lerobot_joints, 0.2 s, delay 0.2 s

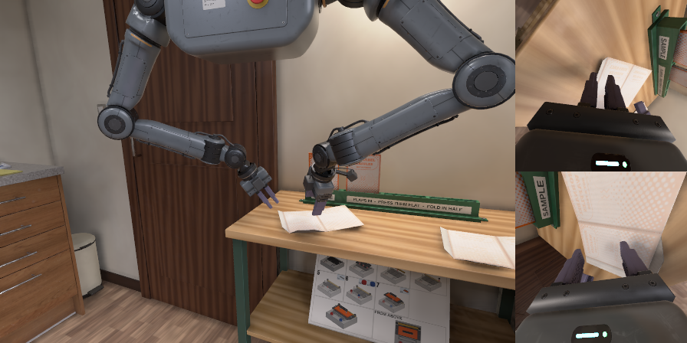R joints -18 47 -65 118 31 -40 -69, 208 -136 870, 49 24 -84, -75 -36 -55, 66. L joints -7 34 -58 107 -9 -39 -75, 242 10 852, 28 -50 -82, 41 -71 57, 18. Torso joints 604. Base. Camera -692 -223 1164, 94 28 -21, 28 -96 -3
{"right_j1.pos": -18.0, "right_j2.pos": 46.7, "right_j3.pos": -65.1, "right_j4.pos": 117.7, "right_j5.pos": 31.1, "right_j6.pos": -40.2, "right_j7.pos": -68.7, "right_grip.pos": 71, "left_j1.pos": -6.6, "left_j2.pos": 33.7, "left_j3.pos": -58.4, "left_j4.pos": 107.1, "left_j5.pos": -9.3, "left_j6.pos": -38.9, "left_j7.pos": -75.0, "left_grip.pos": 19, "t1.pos": 603.9, "forward.pos": 0.0, "left.pos": 0.0, "turn_left.pos": 0.0}

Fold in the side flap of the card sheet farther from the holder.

{"right_j1.pos": -17.8, "right_j2.pos": 46.3, "right_j3.pos": -65.1, "right_j4.pos": 116.7, "right_j5.pos": 30.7, "right_j6.pos": -39.7, "right_j7.pos": -68.3, "right_grip.pos": 71, "left_j1.pos": -6.3, "left_j2.pos": 33.3, "left_j3.pos": -58.5, "left_j4.pos": 106.1, "left_j5.pos": -9.2, "left_j6.pos": -38.4, "left_j7.pos": -75.2, "left_grip.pos": 19, "t1.pos": 603.8, "forward.pos": 0.0, "left.pos": 0.0, "turn_left.pos": 0.0}
